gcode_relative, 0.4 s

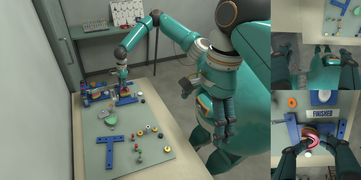R 426 -409 73, 0 0 -100, 2 -100 0, 19, tips 0 -18 145, 12 18 147, -12 17 146. L 343 146 406, 0 0 -100, 0 -100 0, 126, tips 0 75 145, 12 -74 147, -12 -74 147. Base. Camera 565 336 707, -21 -72 -66, -95 30 -2

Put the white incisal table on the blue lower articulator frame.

T1 G91 G1 X-34.8 Y13.4 Z33.9 A-0.2 B0.4 C11.6 S19.4
T1 M100 (thumb) 0.0 -1.6 0.0
